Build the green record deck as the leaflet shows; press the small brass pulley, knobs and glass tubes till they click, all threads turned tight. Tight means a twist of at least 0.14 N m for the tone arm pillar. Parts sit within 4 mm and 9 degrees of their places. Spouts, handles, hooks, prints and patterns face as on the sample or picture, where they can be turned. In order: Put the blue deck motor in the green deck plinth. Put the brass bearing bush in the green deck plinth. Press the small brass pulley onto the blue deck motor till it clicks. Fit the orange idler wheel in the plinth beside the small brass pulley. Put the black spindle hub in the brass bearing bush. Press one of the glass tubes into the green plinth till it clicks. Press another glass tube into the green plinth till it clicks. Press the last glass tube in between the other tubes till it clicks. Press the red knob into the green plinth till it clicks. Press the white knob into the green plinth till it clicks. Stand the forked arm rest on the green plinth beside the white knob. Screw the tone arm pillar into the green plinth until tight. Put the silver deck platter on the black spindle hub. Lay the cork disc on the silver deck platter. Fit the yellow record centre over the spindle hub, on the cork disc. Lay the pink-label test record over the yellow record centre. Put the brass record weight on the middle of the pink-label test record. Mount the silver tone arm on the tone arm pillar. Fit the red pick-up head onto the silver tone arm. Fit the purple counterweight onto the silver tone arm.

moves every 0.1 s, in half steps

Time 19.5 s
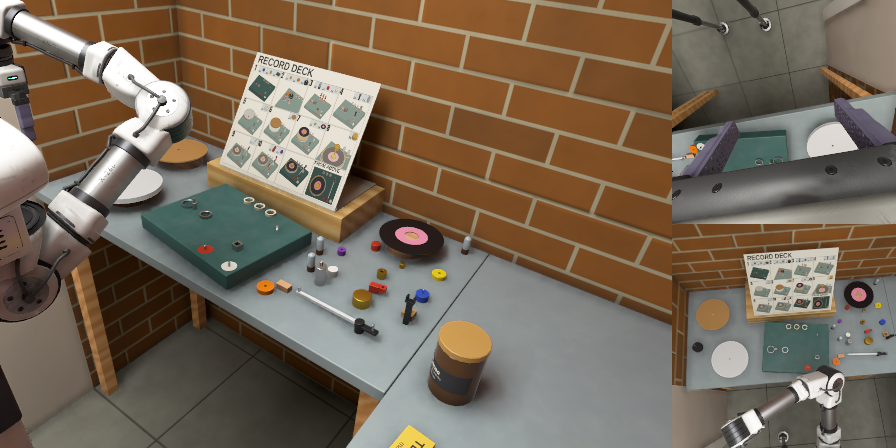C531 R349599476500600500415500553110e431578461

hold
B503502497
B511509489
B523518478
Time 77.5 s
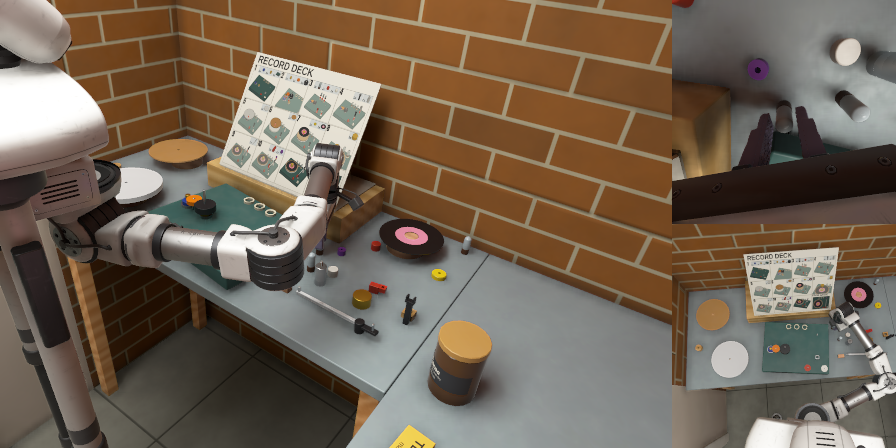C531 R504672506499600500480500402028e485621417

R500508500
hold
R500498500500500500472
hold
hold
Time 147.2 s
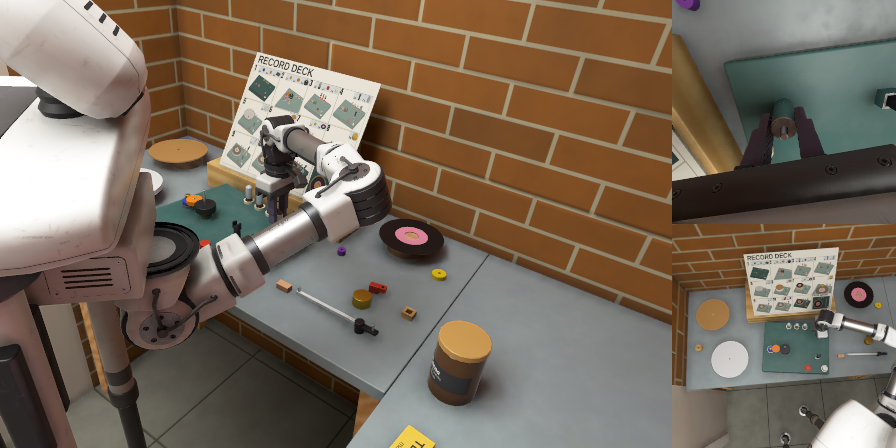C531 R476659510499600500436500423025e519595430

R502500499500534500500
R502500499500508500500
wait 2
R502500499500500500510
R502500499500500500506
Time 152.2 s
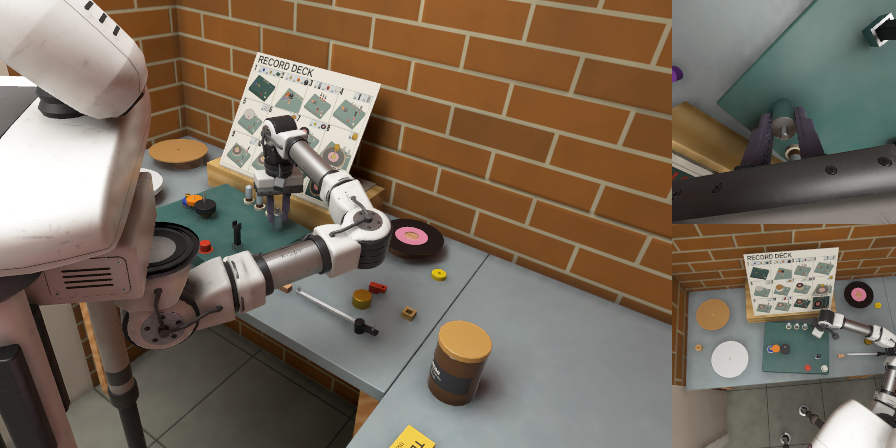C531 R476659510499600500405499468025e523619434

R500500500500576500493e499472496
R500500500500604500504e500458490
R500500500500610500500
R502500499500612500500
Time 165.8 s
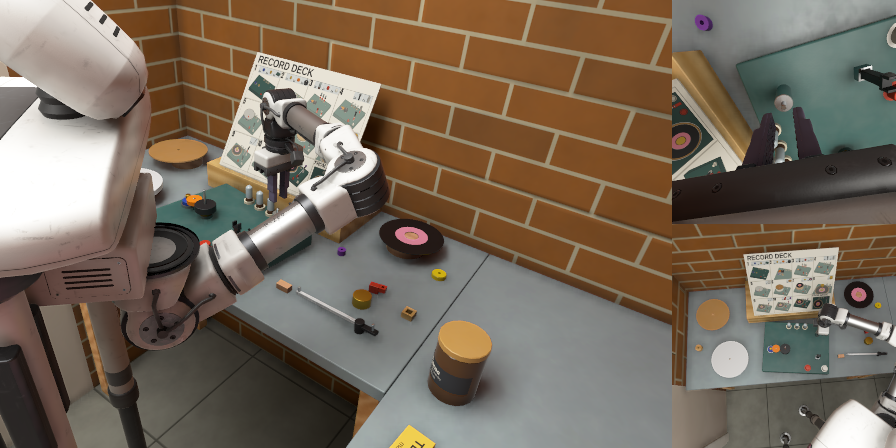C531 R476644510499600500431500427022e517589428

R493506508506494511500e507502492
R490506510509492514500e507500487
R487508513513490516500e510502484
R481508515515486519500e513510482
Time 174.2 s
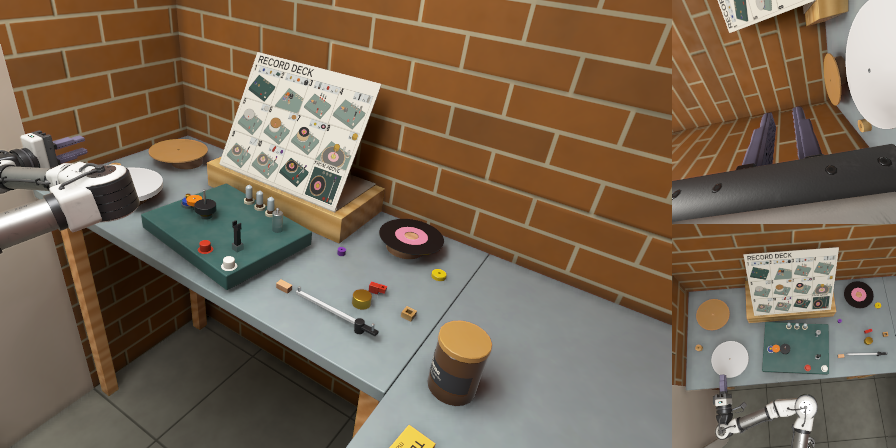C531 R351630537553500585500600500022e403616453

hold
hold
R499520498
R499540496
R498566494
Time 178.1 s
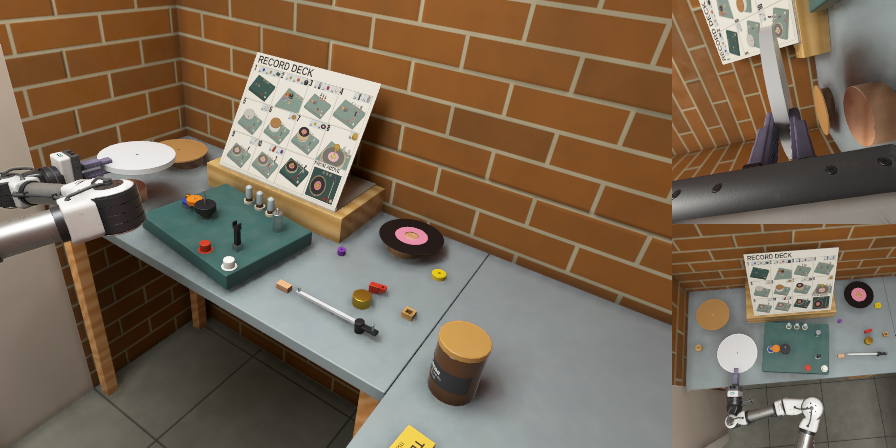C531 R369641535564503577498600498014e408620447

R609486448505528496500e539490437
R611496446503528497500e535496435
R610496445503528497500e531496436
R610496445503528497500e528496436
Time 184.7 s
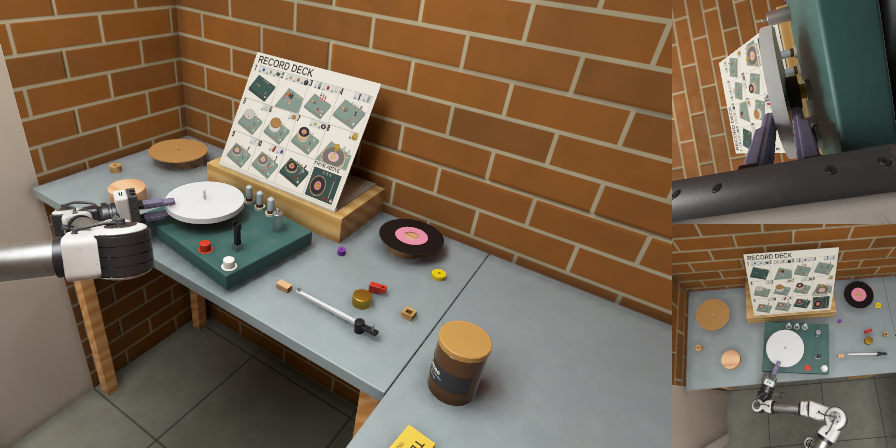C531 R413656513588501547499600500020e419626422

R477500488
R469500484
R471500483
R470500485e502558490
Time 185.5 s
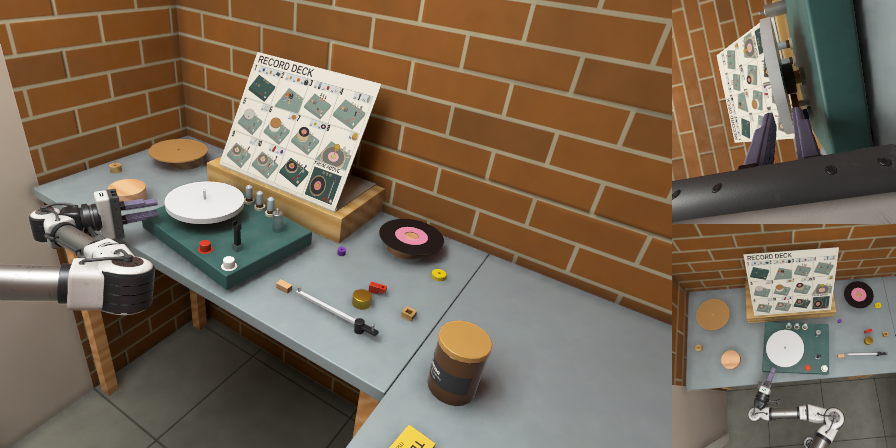C531 R402656512585503552498600498020e418644421

R459502574488468507500
R456506582486464509500
R455504585486464509500
R455504588485462510500
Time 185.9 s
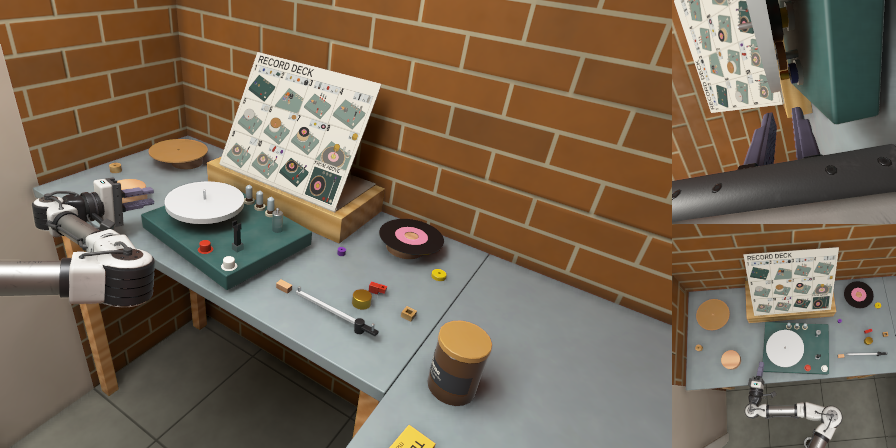C531 R394657528571512569494599488020e418642425

R457504594485462510500e495476525
R462504600486462509500e493472529
R467504606486462509500e491476530
R475504613486464509500e488476536
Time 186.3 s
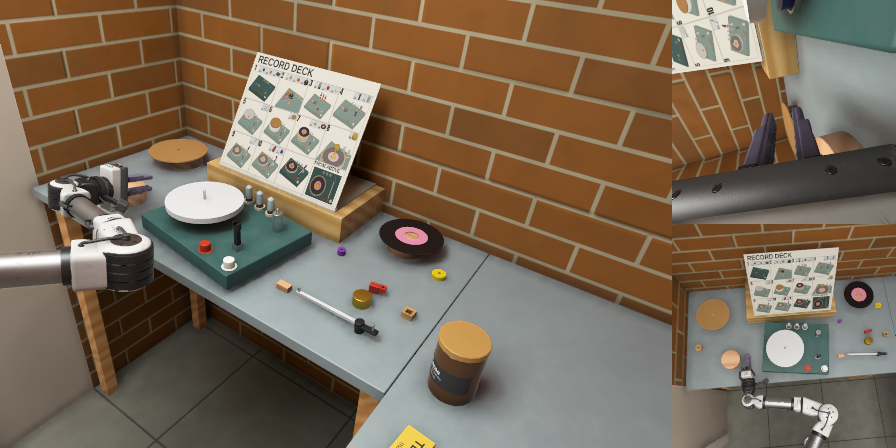C531 R386657548550524583493597477020e416637430

R482504615486466509500e484476541
R487502618486468509500e479474548
R490504618486468509500e476466550
R492502617489468509500e468464559
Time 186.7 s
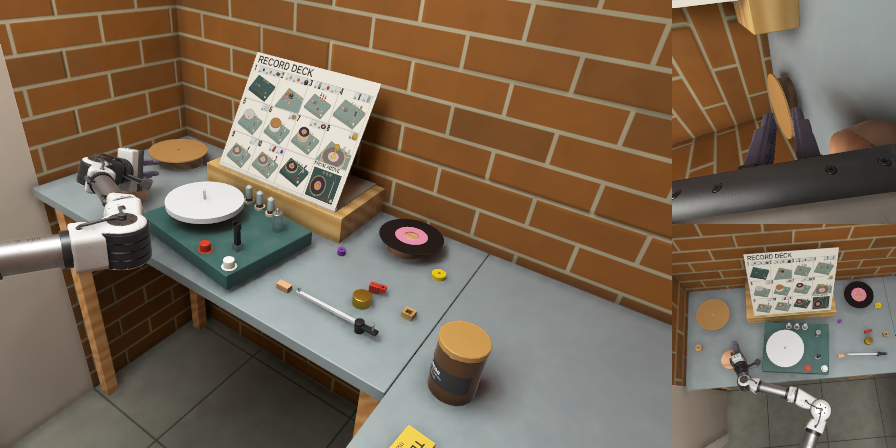C531 R383658571529534589493594466020e412632441

R492506614489468509500e462462564
R491510613488470507500
R492518604489472506500
R495530573494480505500
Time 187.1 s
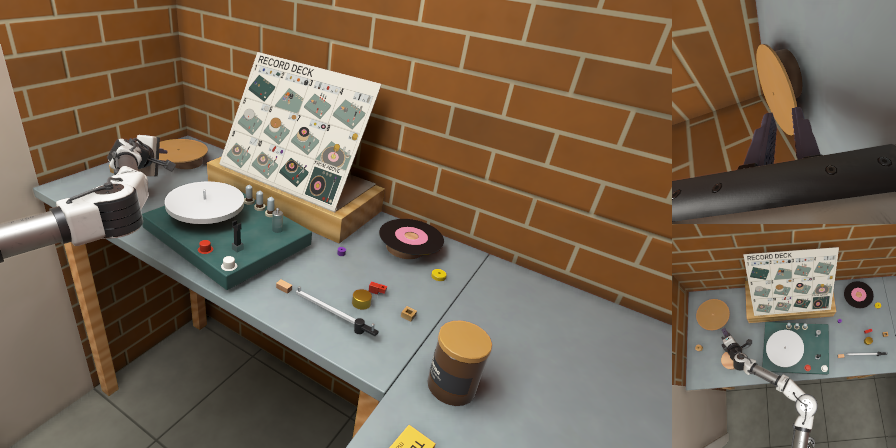C531 R381660594508542590496591458020e402624455

R500540538497490503500
R502534512498496501500
hold
hold
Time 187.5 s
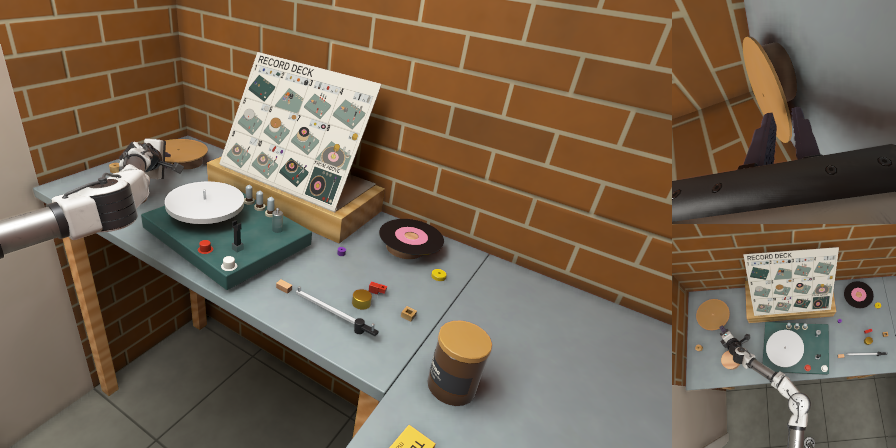C531 R381665599503543590497590457020e399626459

hold
R501508517
R502516534
R501520540
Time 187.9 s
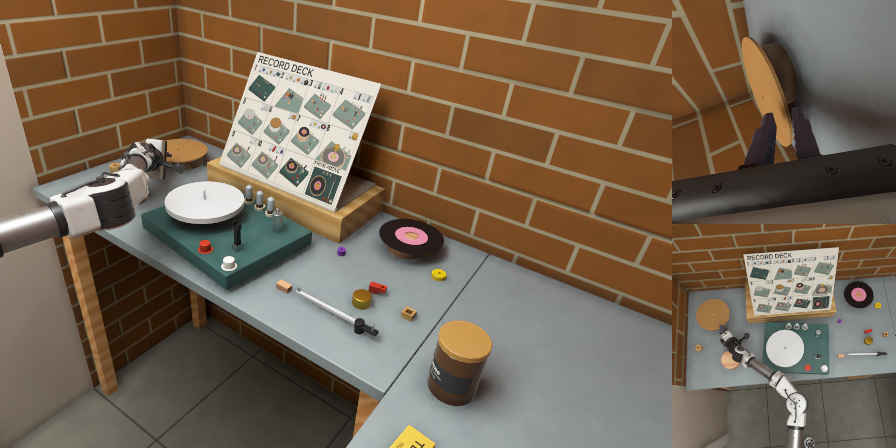C531 R381667602503543590497590457020e396626461

R501516533
R501508517
R501502507
hold
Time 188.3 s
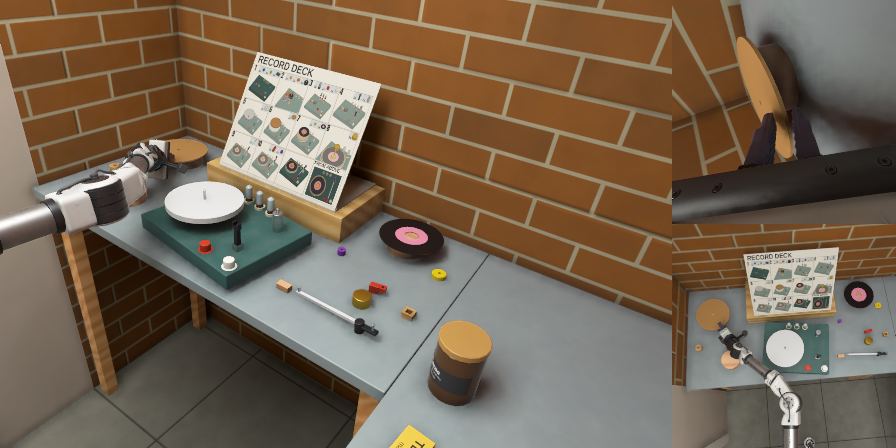C531 R381669606503543590497590457020e392628465

R500500500500500500489
hold
hold
hold
hold
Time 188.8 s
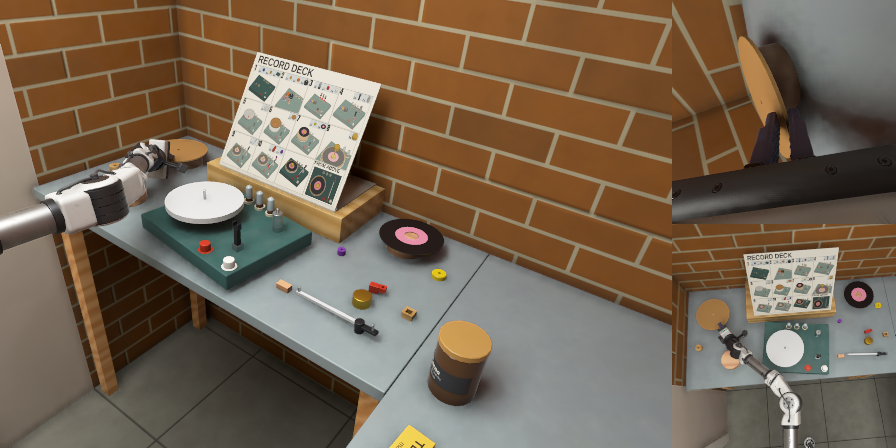C531 R381669607503543590497590457012e392628465

hold
hold
R500502500498500501497
hold
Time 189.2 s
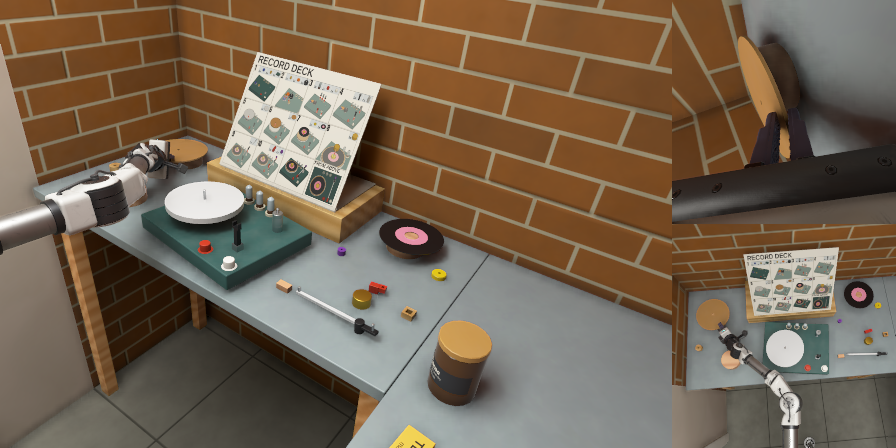C531 R382669607503543590497590458012e392628465

hold
R498494501502500499495
R498486501507500499500
R497476500513500500495
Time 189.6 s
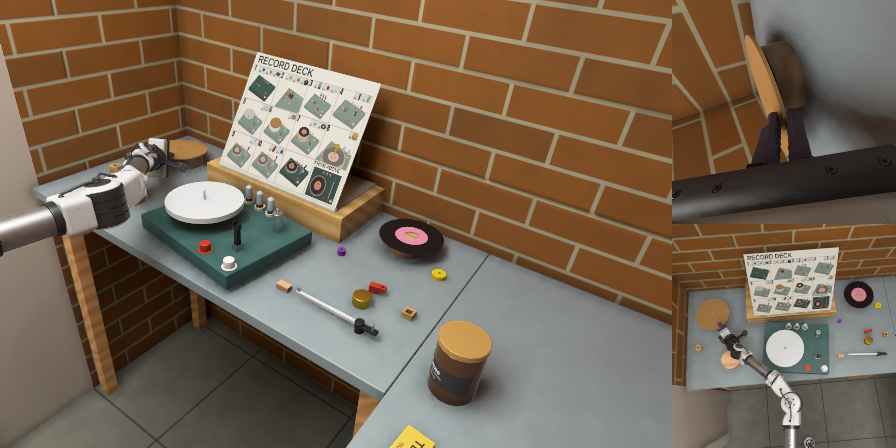C531 R382666607503538592498592462009e393629464

R497464500518500501495
R497452500524500501500
R499446498524500501500
R502440496516502500500e513506484
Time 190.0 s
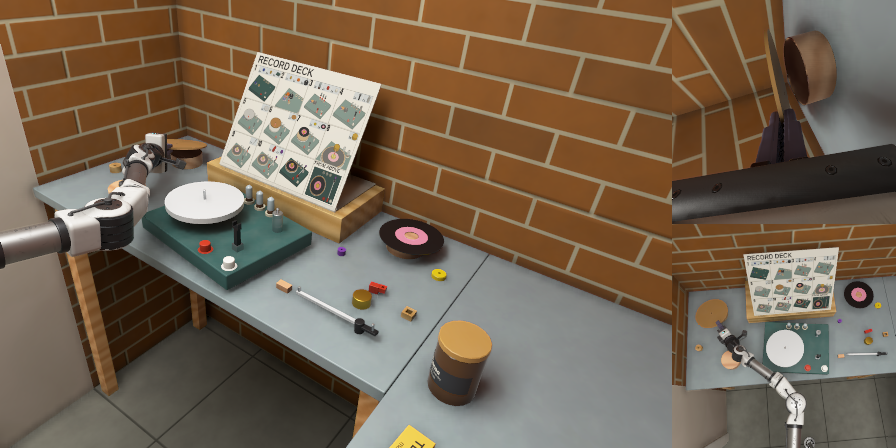C531 R381656607503523597497597477004e396638461

R504430489
R504426461502510499500
R510430430502518499500
R513452405504524499500
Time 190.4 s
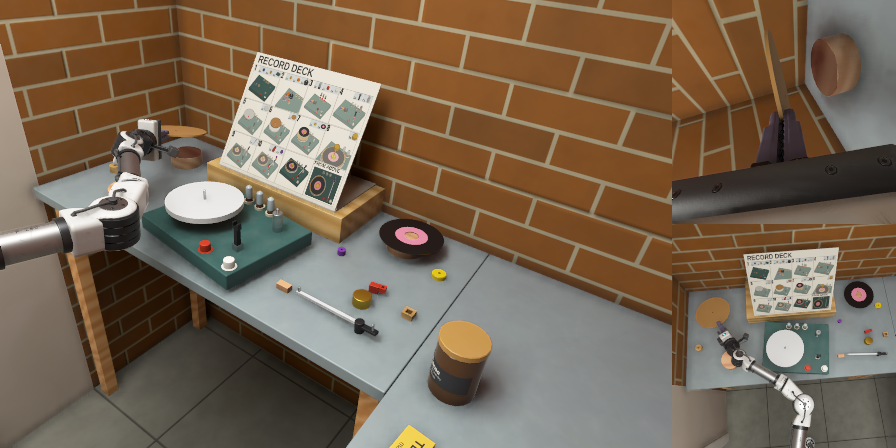C531 R383643597512521597497598479003e402634455

R519476390504528499500e548528433
R520494381504532499500e541536433
R520496378505532496500e535532435
R520498378505532496500e528532442
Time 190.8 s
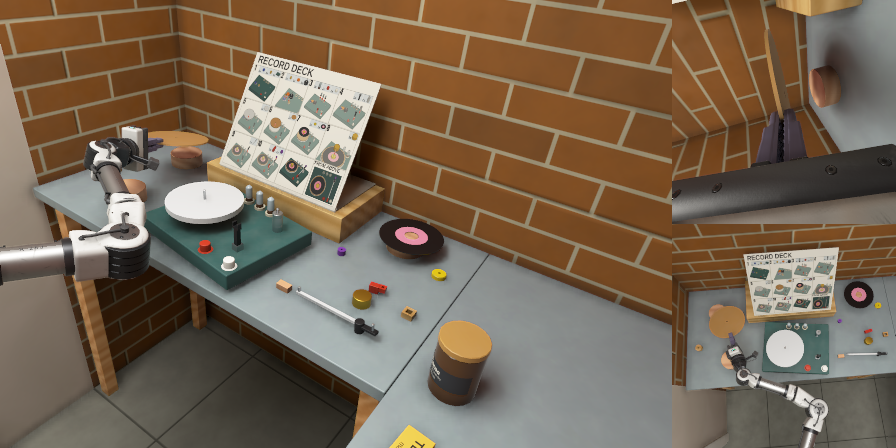C531 R386641573532518593495598482003e411640441

R523500379505534496500e524528444
R528500379504536499500e521526447
R536500379506538498500e516520453
R545500384505540496500e516518453
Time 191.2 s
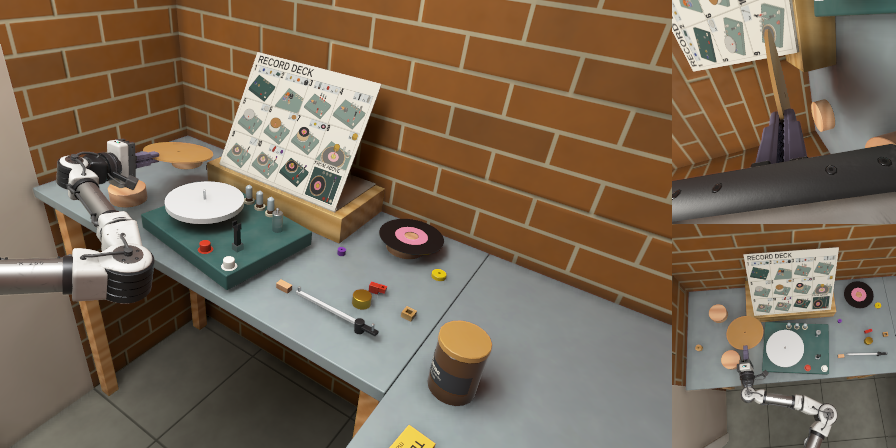C531 R392641548555515583493599487003e415645430

R552500389505540496500e511514460
R559500395505542496500e510512464
R562500398505542496500e510510464
R563498403506542498500e506508469
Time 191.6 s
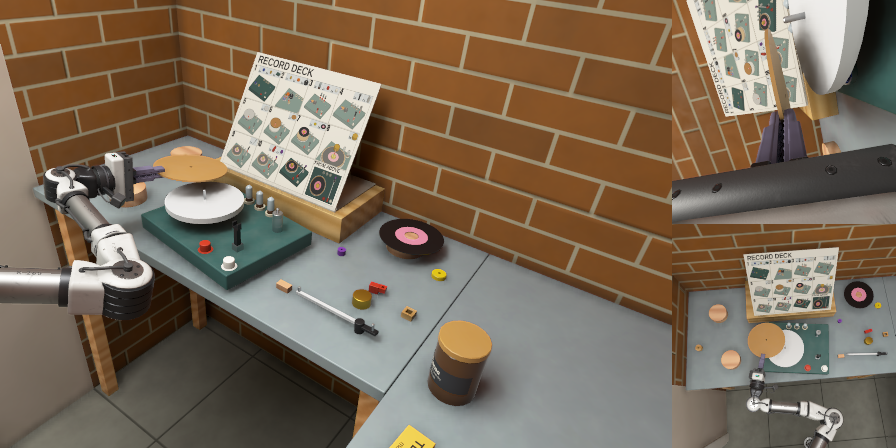C531 R404641527576511565492599492003e417647422

R560500408506542498500
R549508427505534496500
R535514448503524497500
R519512472
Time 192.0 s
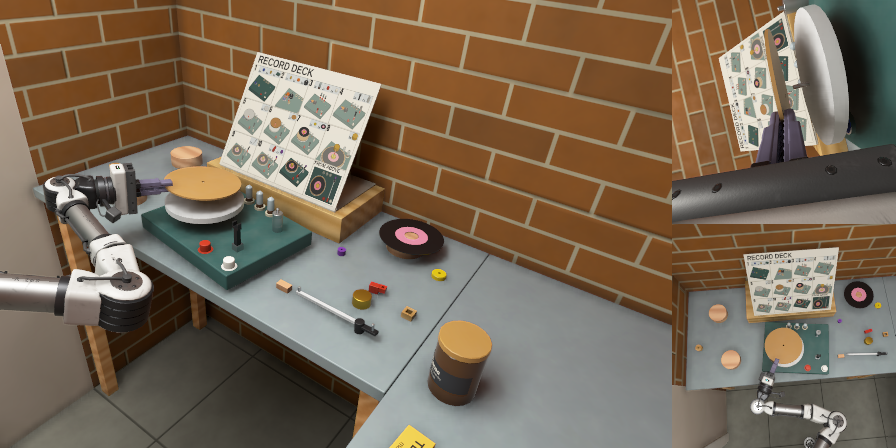C531 R412642514587508548493600497003e418649416

R507506489500506500500
hold
hold
hold
R500504500
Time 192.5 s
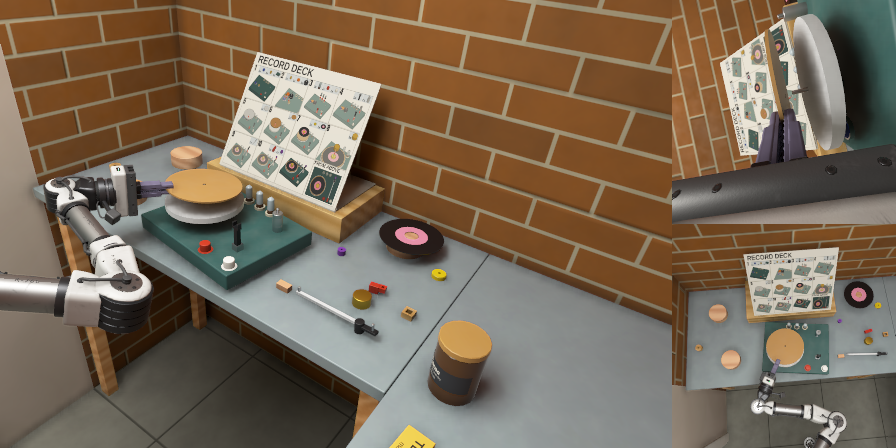C531 R413643513588508547493600497003e418649416

R500510500
R500514500
R499512498
R499512498
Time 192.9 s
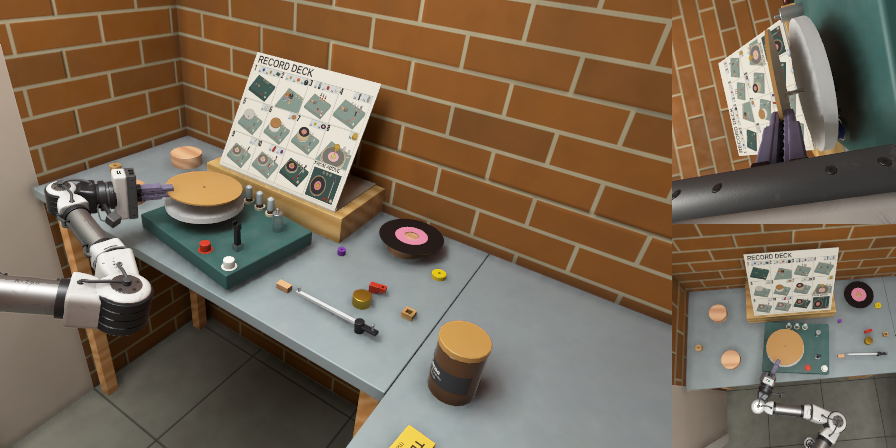C531 R413645513588508547493600497003e418651416

R502510499
R503510500
R500510500
R500510500
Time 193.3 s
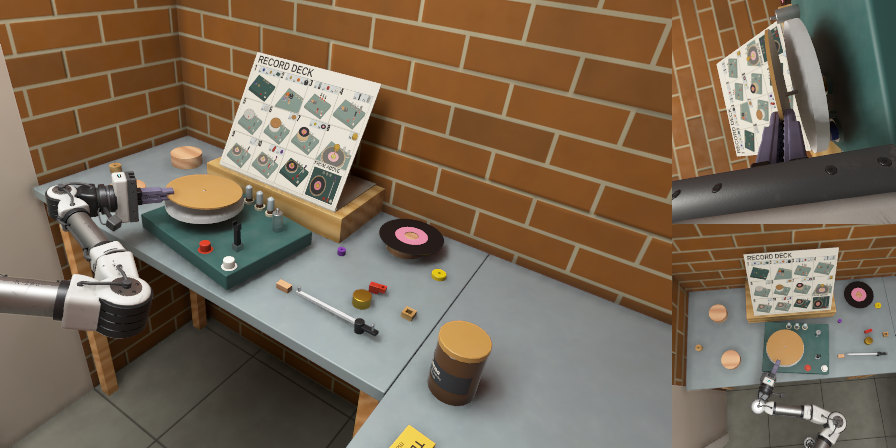C531 R413647513588508547493600497003e418652415

R500510500
R500510500
R500512500
R500512500
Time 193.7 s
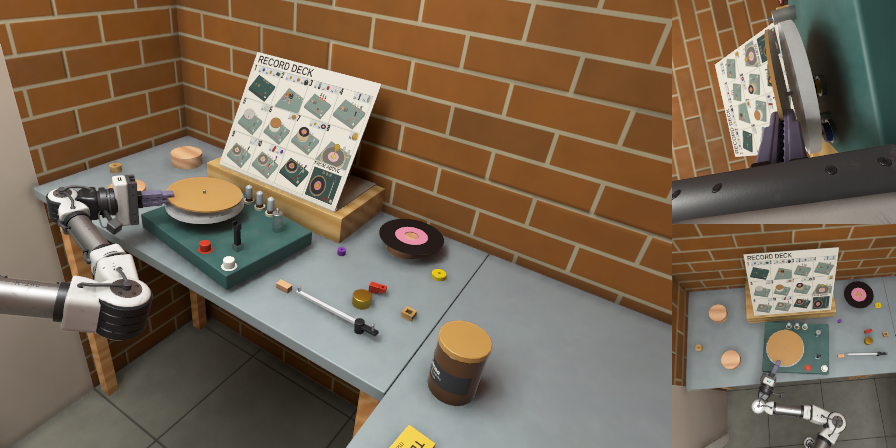C531 R413649513588508547493600497003e417653415

R500508500
hold
hold
R500500500500500500506
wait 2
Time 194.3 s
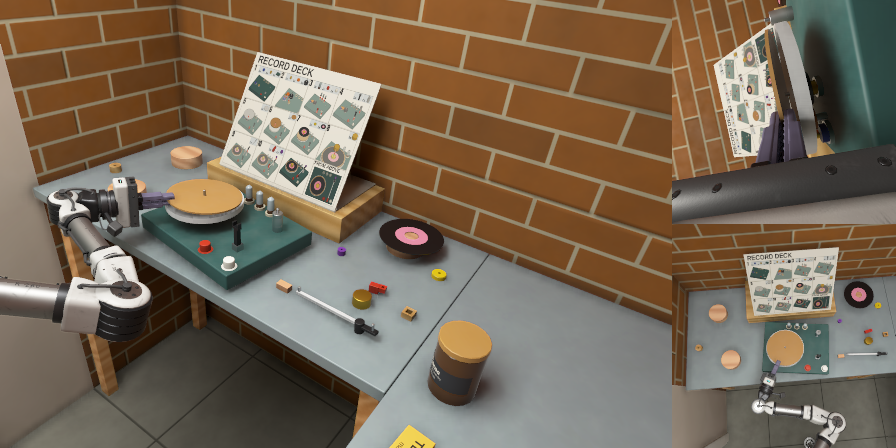C531 R413650513588508547493600497003e417653415

hold
hold
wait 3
R489500493
R480500488e501496504
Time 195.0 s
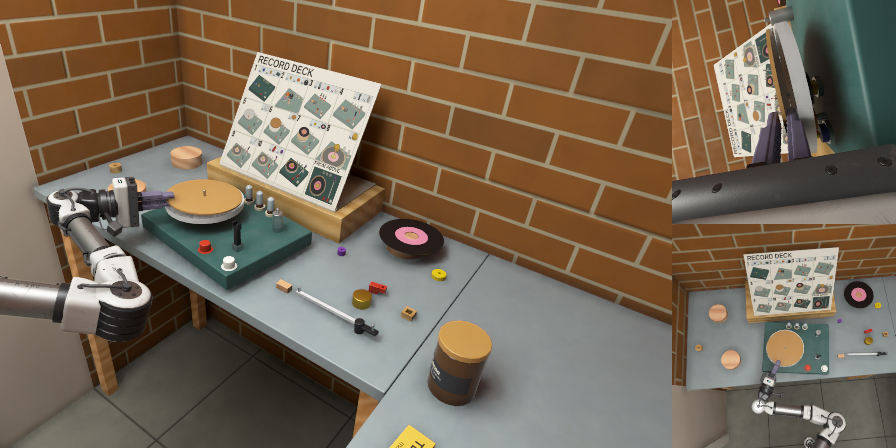C531 R412650513588508547493600497009e417653415

R473500486
R473500486
R473500486
R477500488
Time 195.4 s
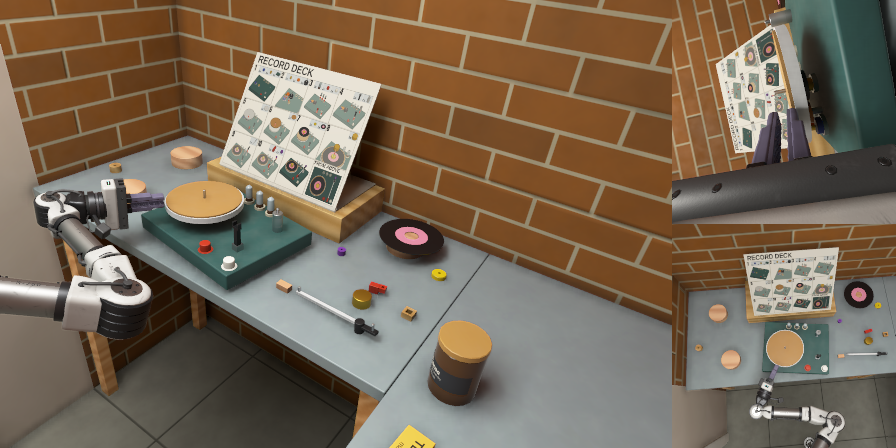C531 R407650510588508547493600497009e417653416

R485500491
hold
hold
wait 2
R498500504500498500500
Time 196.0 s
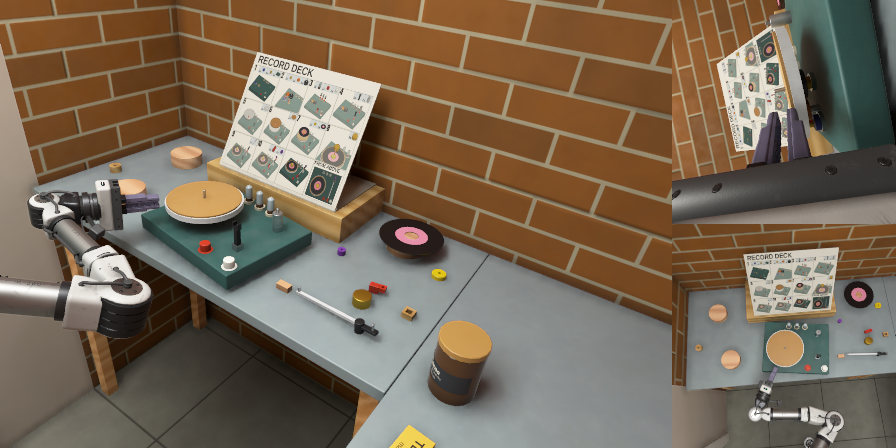C531 R405650509588508547493600497009e417654417

R495500509503494500500
R490502516504490502500
R485502520507486502500e503494495
R480500526508482504500e505488496
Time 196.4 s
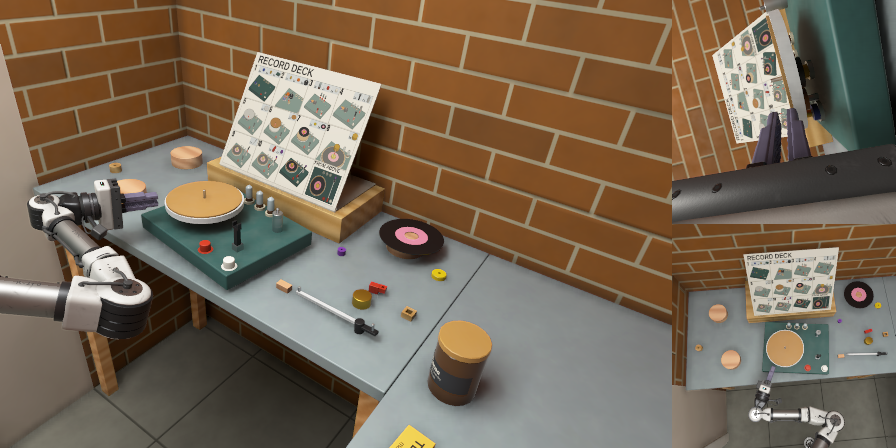C531 R403650512584507554492600500009e417654417

R472496533511476504500e503492495
R465494539514472504500e503494495
R458488544518470506500e502494499
R451480547519466508500e503490497
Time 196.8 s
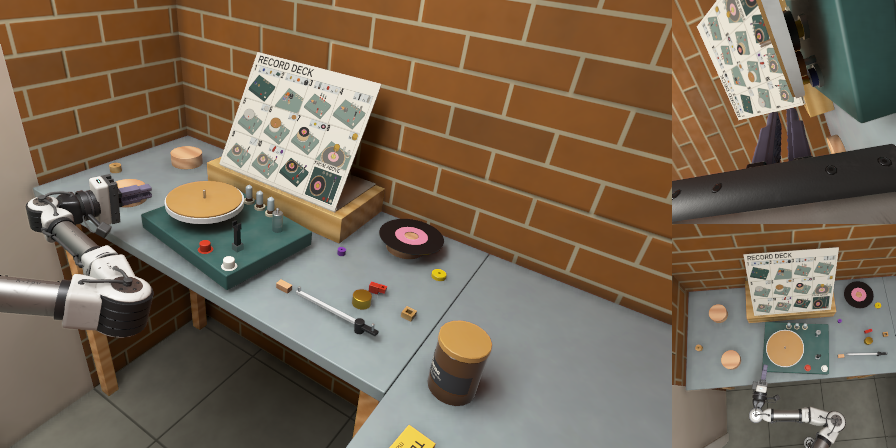C531 R395649520572504569487599508009e418652416

R441474551522460511500e503490497
R432472550523456512500e505486496
R421472548523452515500e503488497
R410470544521448516500e503486497
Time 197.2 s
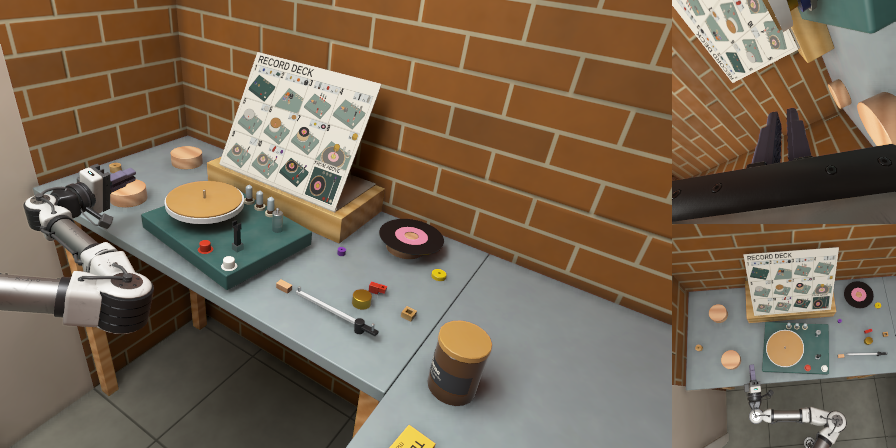C531 R381643530548497588474595517009e418650416

R399470538519444518500e503486497
R390470530518442519500e504484499
R380466520516438520500e504482499
R373454515517434517500e504476505
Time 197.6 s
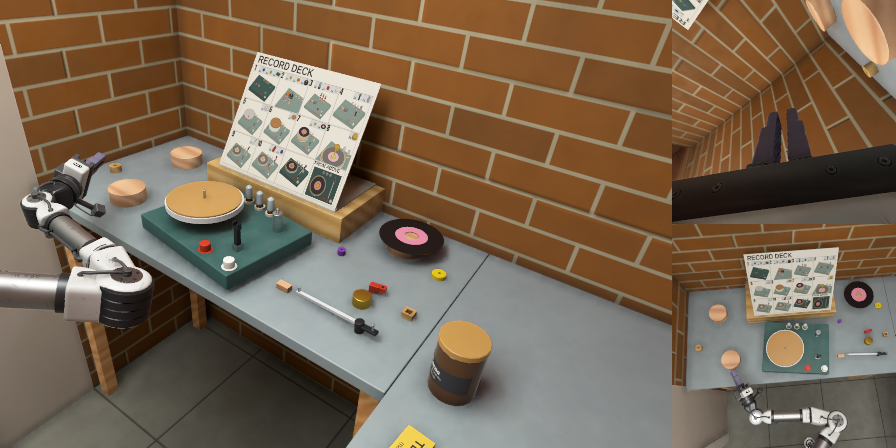C531 R358636536510489599455588514009e419647416

R375440511517434512500e505472509
R379436506515434503500e501468517
R381440499512434496500e501464520
R382452487508434488500e501462520
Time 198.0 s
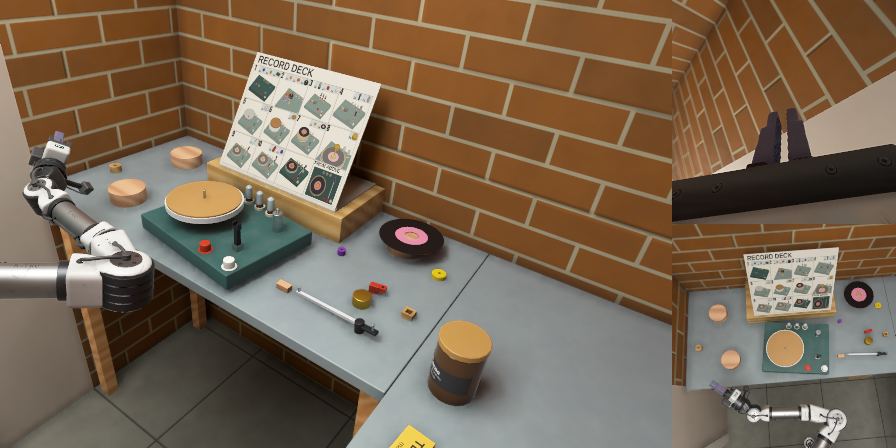C531 R333624537466480592450587500009e419640420

R386466477503436485500e499462521
R394482465496436480500e498460520
R404498457490438475500e498462520
R415512453486442470500e495460525
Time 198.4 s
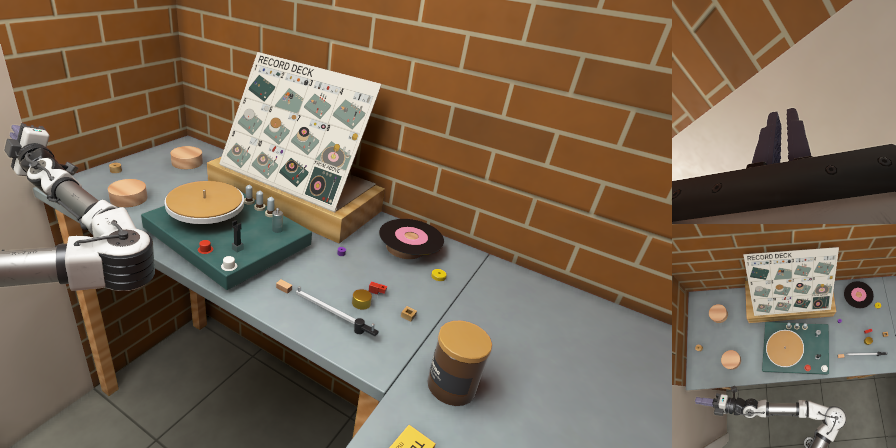C531 R312622530428491569468592478009e419632424

R431526450481448467500e493462526
R446536449477452462500e492460525
R467546450475460456500e492460519
R483550450474464455500e491462520
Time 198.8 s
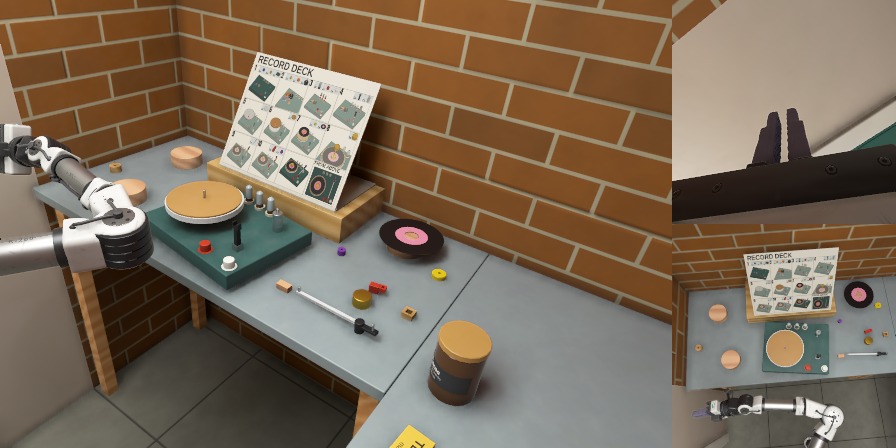C531 R303630519412522542503591459009e417624429

R502554455471472451500e489464519
R517548461470478450500e488462523
R531550465471484449500e488466520
R545542469473490447500e487462518
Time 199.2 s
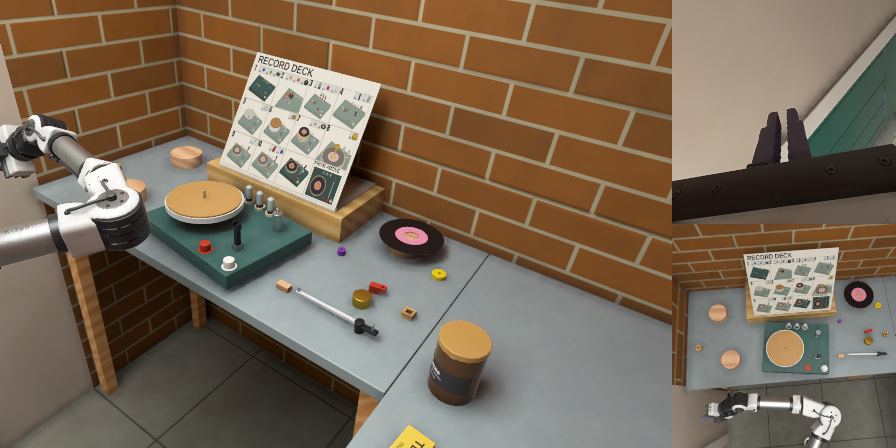C531 R307639511422558522539573444009e415617433

R554536474473496447500e485466520
R562526478474500449500e487464516
R567518482478504451500e486466514
R569510483481508451500e487470513
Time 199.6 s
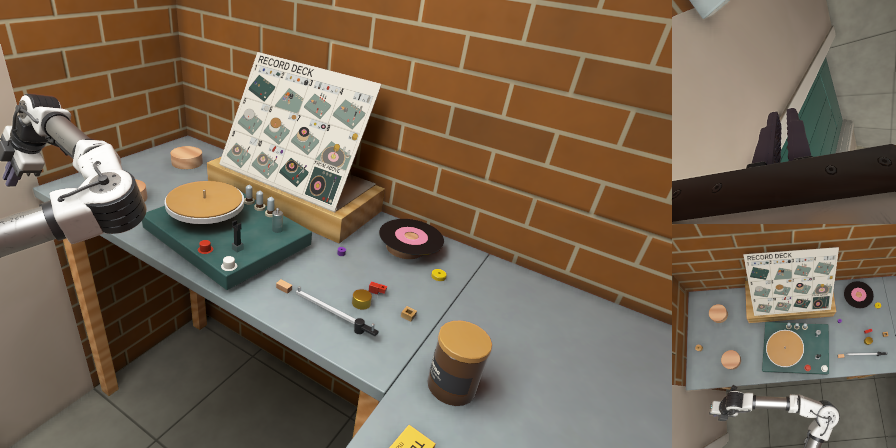C531 R320644507447584510559545433009e413610436

R567502487484510454500e486472514
R566494490484512459500e487474513
R564490490487512462500e487480513
R559486491490512465500e488478510
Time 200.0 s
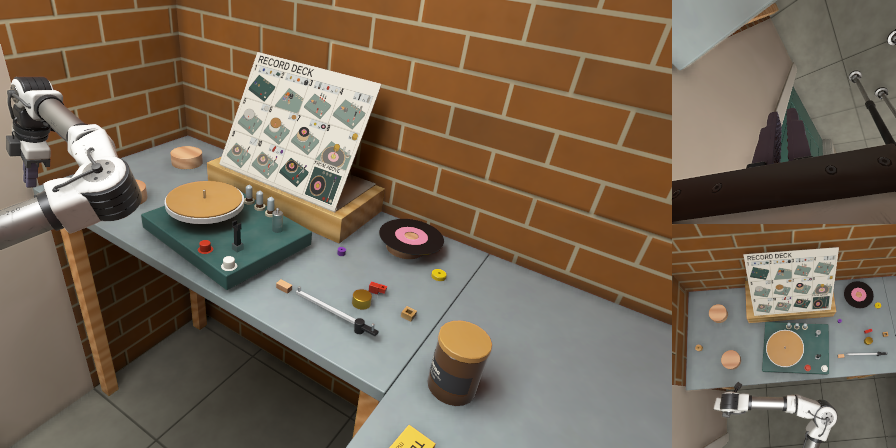C531 R333643505474596504563520425009e410605438

R552484491492512468500e489482509
R546482494495512471500e491482508
R538482493496512475500e491486508
R532484495495510481500e492488506
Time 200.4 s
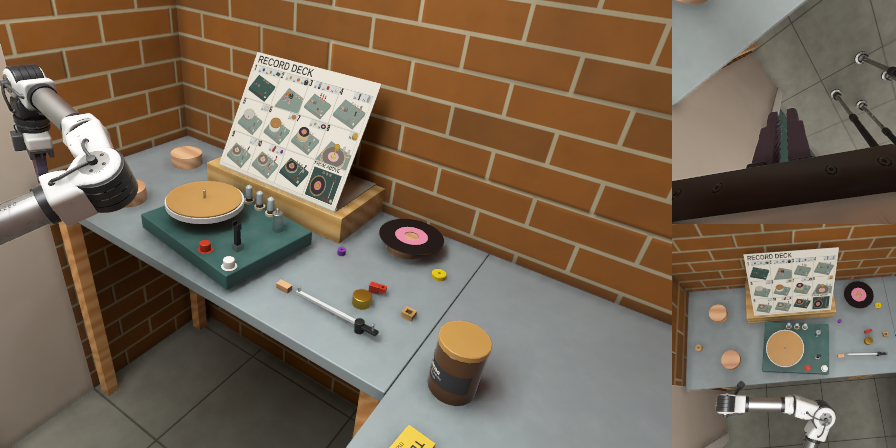C531 R342639503493600502558505419009e409602439

R525488496496508485500e494490505
R519490498498504488500e497494503
R510494497499502493500
hold
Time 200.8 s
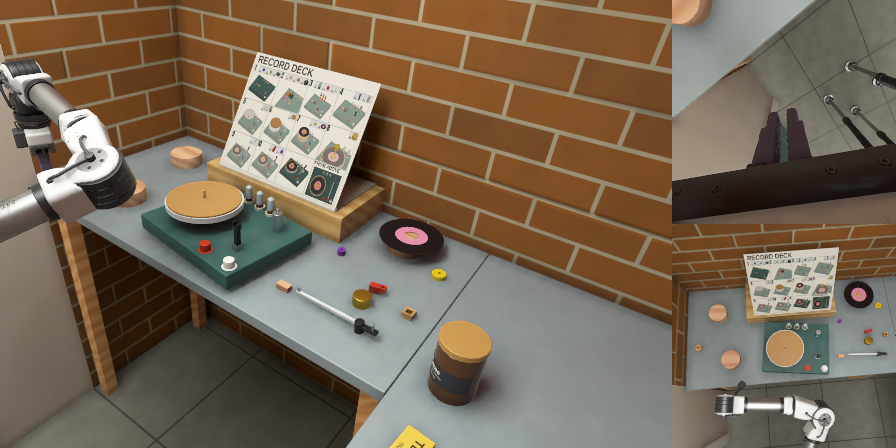C531 R345637502500600500556500417009e408601440

hold
hold
R500500500 B501500499
B503498493
B506496485
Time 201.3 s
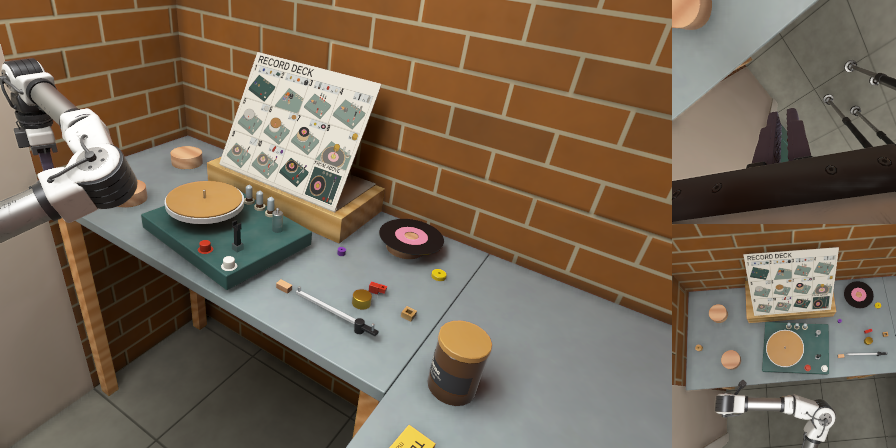C531 R347637503500600500555500417009e408600440

B509493475
B512490466
B516488456
B519486448
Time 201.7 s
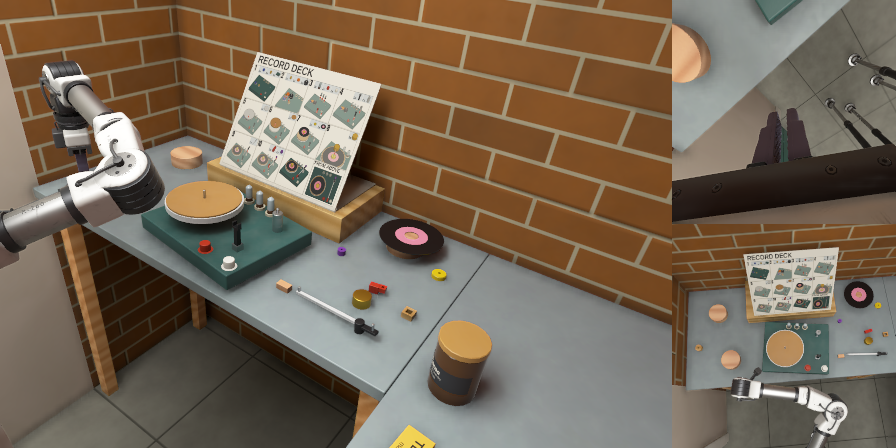C531 R369637505500600500546500411009e421600437

B521484441
B523481435
B525479429
B527478424
